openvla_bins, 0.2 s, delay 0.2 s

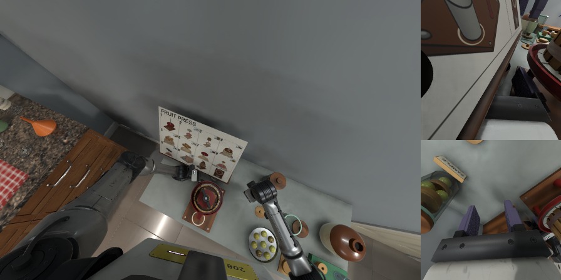R 209 264 712, 0 36 93, -86 47 -18, 50. L -7 197 836, 100 1 2, -1 94 -33, 93. Base. Head 11 69. Camera 905, 0 -36 -93

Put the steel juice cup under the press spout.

128 128 128 128 128 128 136 135 129 127 129 128 125 253 128 128 128 128 128
